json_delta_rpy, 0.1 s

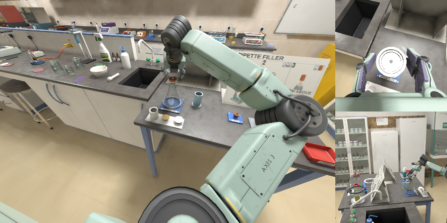R 768 165 203, 63 19 -75, 29 -96 0, 76. Base. Camera 235 25 447, 70 22 -68, 30 -95 0

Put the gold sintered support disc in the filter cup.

{"arm": {"position": {"x": -7.8, "y": -1.9, "z": 9.0}, "rotation": {"roll": 0.0, "pitch": -0.1, "yaw": 0.3}}}
